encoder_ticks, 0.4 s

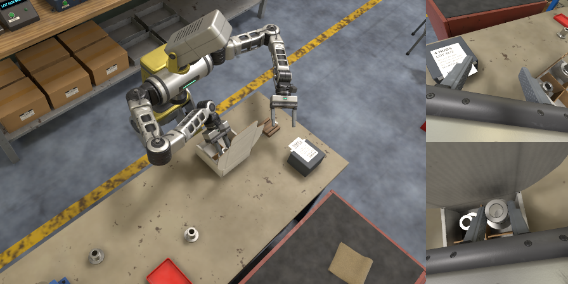R joints 102 27 -95 132 -120 94 105, 405 -61 115, 64 -2 -76, -2 -100 0, 35. L joints 98 76 -95 119 -85 29 -2, 500 196 172, 64 -62 -46, -69 -72 0, 78. Torso joints 343. Base. Camera 904 -787 1429, -35 45 -82, 71 70 8
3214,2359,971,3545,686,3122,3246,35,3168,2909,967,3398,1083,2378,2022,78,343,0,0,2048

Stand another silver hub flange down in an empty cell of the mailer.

3193,2359,952,3551,653,3117,3259,1,3168,2909,967,3398,1083,2378,2022,78,343,0,0,2048
